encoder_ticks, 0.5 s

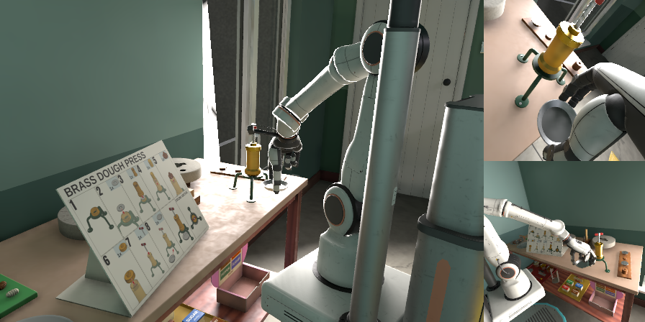R joints 22 -15 138 -42 32 45, 454 -194 88, 0 2 -100, 67 -74 -1, 87, tips 22 10 177, 34 118 178, 9 118 178, -15 61 79, -31 60 72. Torso joints 360. Base. Camera -324 776 548, 66 -68 -30, -71 -70 2
2293,1875,3622,1571,2408,2557,87,22,10,177,34,118,178,9,118,178,-15,61,79,-31,60,72,360,0,0,2048

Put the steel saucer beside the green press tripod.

2275,2044,3538,1332,2514,2946,72,22,21,177,34,113,178,9,113,177,-15,61,79,-30,59,73,360,0,0,2048
